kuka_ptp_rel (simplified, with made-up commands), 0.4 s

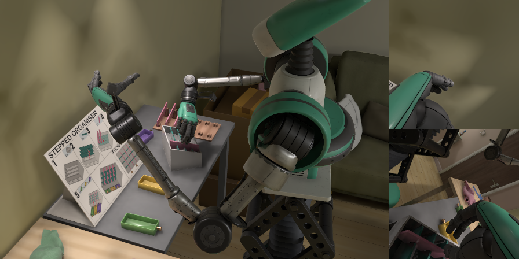R joints 12 52 -19 87 107 -83 -120, 390 -268 909, 25 34 -91, -45 87 21, 16, tips 15 31 125, 24 62 125, 6 62 126, -10 40 65, -22 40 57. L joints 29 24 -5 114 83 -53 71, 500 75 1333, -4 -98 17, -99 7 13, 96, tips 15 12 123, 21 -106 124, 4 -106 125, -13 -107 122, -28 -104 102. Torso joints 377. Base. Camera 41 1158 1920, 18 -82 -55, -98 -22 1

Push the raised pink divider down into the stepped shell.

R: PTP_REL {A1 0.23, A2 -1.49, A3 -0.76, A4 -2.45, A5 -0.41, A6 -0.08, A7 -1.71}
R: GRIP(16.0)
R: SET_little({little_x -0.3, little_y -0.1, little_z 1.5})
L: PTP_REL {A1 0.05, A2 -0.02, A3 -0.04, A4 -0.08, A5 -0.01, A6 0.00, A7 -0.03}
